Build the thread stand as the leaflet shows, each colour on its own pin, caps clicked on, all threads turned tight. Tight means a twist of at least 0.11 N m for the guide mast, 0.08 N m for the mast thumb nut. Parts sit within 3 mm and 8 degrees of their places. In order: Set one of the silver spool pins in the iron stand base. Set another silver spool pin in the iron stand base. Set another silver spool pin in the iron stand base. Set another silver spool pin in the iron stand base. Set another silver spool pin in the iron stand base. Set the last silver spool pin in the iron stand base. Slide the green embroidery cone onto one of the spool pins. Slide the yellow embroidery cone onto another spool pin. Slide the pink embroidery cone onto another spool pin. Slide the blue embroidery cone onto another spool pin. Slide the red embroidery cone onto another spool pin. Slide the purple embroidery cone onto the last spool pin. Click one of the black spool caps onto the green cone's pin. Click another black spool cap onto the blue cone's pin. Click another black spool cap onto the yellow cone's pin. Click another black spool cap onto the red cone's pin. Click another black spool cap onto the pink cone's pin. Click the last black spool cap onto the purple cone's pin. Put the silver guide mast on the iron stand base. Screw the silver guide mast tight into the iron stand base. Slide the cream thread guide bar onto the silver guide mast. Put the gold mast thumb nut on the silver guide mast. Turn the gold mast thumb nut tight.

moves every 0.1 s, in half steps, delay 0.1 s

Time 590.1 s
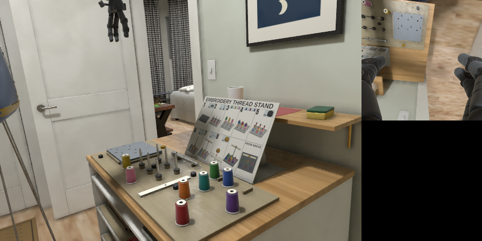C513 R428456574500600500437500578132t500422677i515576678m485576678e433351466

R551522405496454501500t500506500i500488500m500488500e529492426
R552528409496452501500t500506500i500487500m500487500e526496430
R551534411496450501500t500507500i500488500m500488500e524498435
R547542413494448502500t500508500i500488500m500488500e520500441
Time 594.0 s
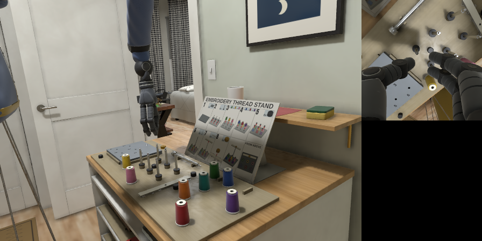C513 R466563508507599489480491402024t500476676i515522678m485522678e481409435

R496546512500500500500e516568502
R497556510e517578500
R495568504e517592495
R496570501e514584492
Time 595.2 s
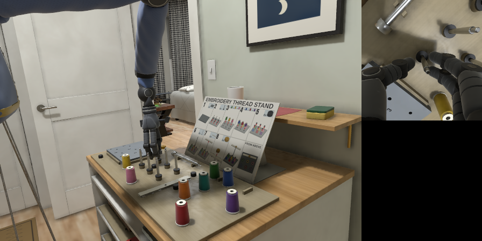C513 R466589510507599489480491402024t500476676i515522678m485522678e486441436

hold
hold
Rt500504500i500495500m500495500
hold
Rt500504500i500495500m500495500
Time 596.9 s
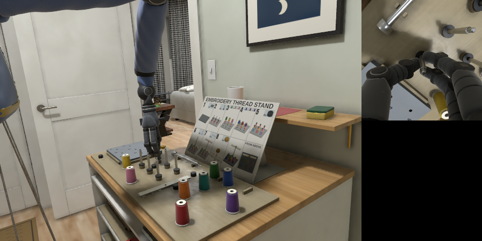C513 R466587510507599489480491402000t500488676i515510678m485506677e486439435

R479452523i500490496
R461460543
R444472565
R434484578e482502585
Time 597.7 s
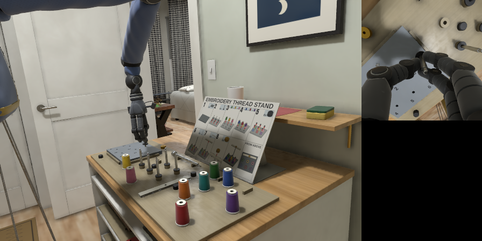C513 R448577531507599489480491402000t500489675i515511678m485503675e481435456

R429498582
R429496582
R428498580502498499500
R430502579
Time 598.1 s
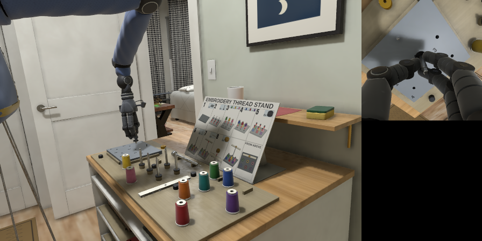C513 R434576548507599489480491402000t500489675i515511678m485503675e473438475

R433508576e452520581
R447516562e461520565
R467528537
R484526515
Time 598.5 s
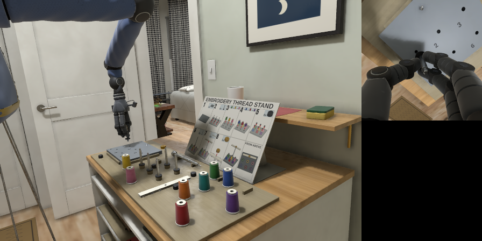C513 R421578563507599490481491402000t500489675i515511678m485503675e464442491

R495514504
R498500501
hold
hold
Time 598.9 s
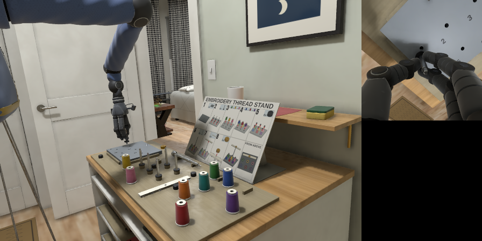C513 R419582565507599490481491402000t500489675i515511678m485503675e463445493

hold
hold
R502498499i500489495
R507500497
R509500496
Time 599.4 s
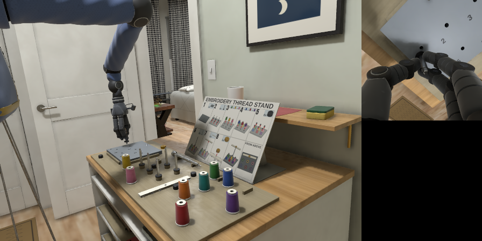C513 R419582565507599490481492402000t500489675i515511678m485503675e463445493

R509500496
R509500496499500498500
R509500496
R506502498
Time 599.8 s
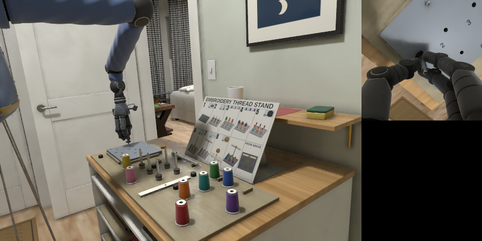C513 R422583564507599490481492402000t500489675i515510678m485503675e464445492

R502506499
R498510501
R498510501
R498510501
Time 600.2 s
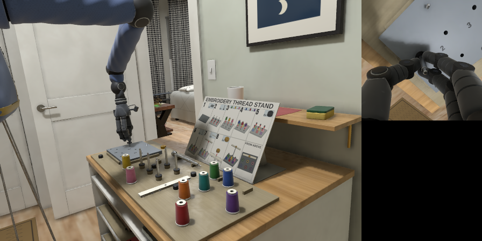C513 R423584564508599490481492402000t500489675i515510678m485503675e464446491

R497510499
R496510500
R496510501t500505498i500490496m500499500
R498510501t500501500i500493497m500503501
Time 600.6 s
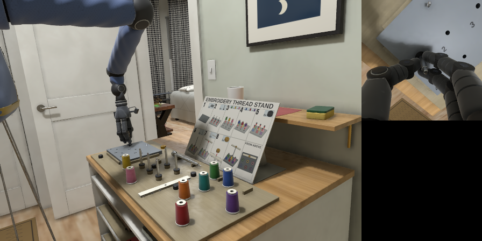C513 R423587564508599490481491402000t500489675i515510678m485503675e464448492

hold
hold
R498498501t500503499m500500501
Rm500499500
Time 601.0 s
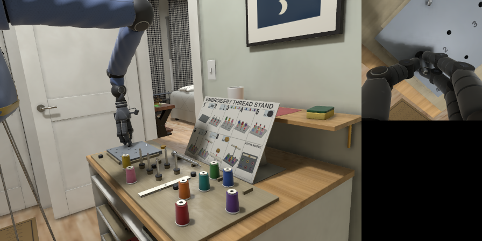C513 R423588564508599490481491402000t500488676i515510678m485506676e463449492

hold
hold
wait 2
Rt500502500i500496499
Rt500501500i500499500
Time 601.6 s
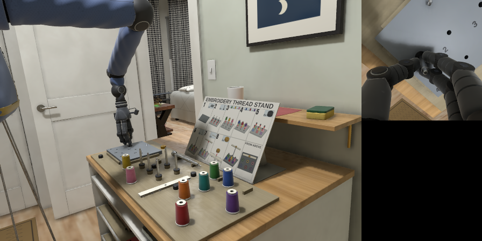C513 R423588564508599490481492402000t500488676i515510678m485505676e463449492

Rt500499500i500501500m500502500
Rt500497500i500502500m500503500
Rt500495499i500504499m500505500
Rt500492500i500508500m500511501
Rt500490500i500510499m500514501
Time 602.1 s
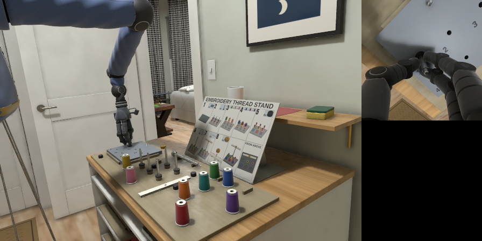C513 R423588564508599490481492402002t500485676i515513678m485507676e463449492

Rt500493501i500508500m500512501
hold
hold
R498488501m500502501
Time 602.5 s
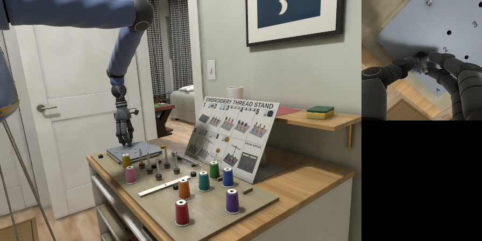C513 R423588564508599490481492402022t500476677i515522678m485521677e463449492

R498466501
R497436499
R497412499
R500396496
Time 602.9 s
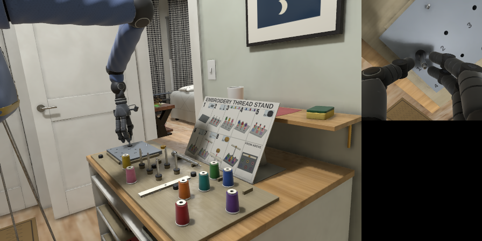C513 R423582564508599490481492402024t500476677i515522678m485523678e464444491

R504390488
R510404470e511412463
R522432442e513406452
R532462417e527436431
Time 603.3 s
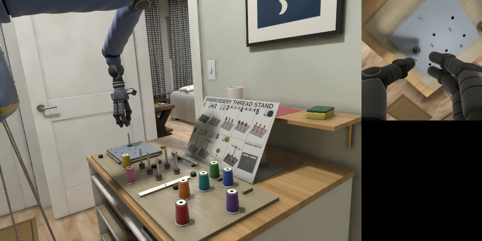C513 R424561561508599491481492402024t500476677i515522678m485523678e466428485

R538484401e539472414
R541498396e541490408
R541502396e540492405
R539504398e537498404
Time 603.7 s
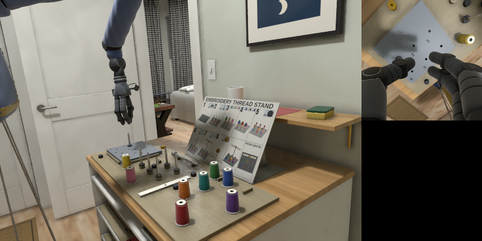C513 R432556541508599491481492402024t500476677i515522678m485523678e473419468

R537506397e536504400
R537512397498500501500e531504400
R538516399e528508401
R537526404
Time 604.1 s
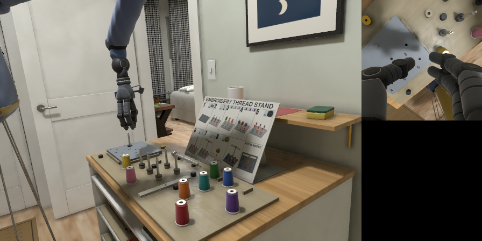C513 R441558520508599491481492402024t500476677i515522678m485523678e480418448

R534538411e526546404
R526546430498500501500
R515548457
R504538483
